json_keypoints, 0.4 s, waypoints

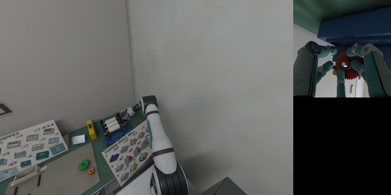R 769 -59 103, 43 68 -59, -38 73 57, 42, tips 0 -32 146, 27 -8 145, 18 20 145, -19 21 145, -27 -9 145. Base. Camera 17 137 906, 67 -44 -60, -55 -83 0
{"arm": {"points": [718.2, -140.4, 173.9, 781.2, -81.3, 85.0, 757.5, -35.9, 120.1], "thumb": [0.0, -31.6, 146.0], "index": [26.5, -8.4, 145.4], "middle": [17.6, 20.1, 145.0], "ring": [-19.5, 21.1, 145.2], "little": [-26.8, -8.5, 145.3]}, "base": [0.0, 0.0, 0.000]}

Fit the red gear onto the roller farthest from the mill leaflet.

{"arm": {"points": [721.4, -144.3, 170.9, 787.9, -94.3, 73.8, 753.9, -29.9, 124.0], "thumb": [0.0, -37.6, 146.3], "index": [35.6, -11.4, 146.5], "middle": [26.4, 39.3, 147.1], "ring": [-23.6, 35.9, 146.8], "little": [-35.3, -11.4, 146.4]}, "base": [-0.1, 0.3, 0.000]}
